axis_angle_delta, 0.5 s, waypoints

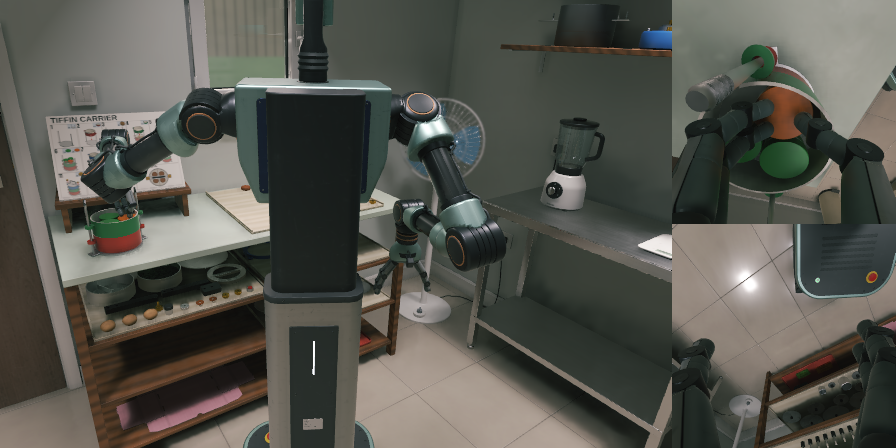R 161 -268 794, 0 0 -100, 0 100 0, 126, tips 0 -75 146, 12 74 147, -12 74 147. L 457 584 916, 0 0 -100, -72 -69 0, 18, tips 0 18 145, 12 -17 147, -12 -17 146. Base. Camera -985 35 1465, 92 -8 -38, -8 -100 3

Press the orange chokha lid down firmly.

right position: 0.0 0.1 0.0; rotation: -0.83 0.54 -0.10 0.1; index: 0.0 0.0 0.0; middle: 0.0 0.0 0.0
left position: -0.2 0.2 1.8; rotation: -0.21 0.95 0.25 0.2; gripper: 2.1; thumb: 0.0 0.2 0.0; index: 0.0 -0.1 0.0; middle: 0.0 -0.2 0.0
base: 0.0 0.0 0.0
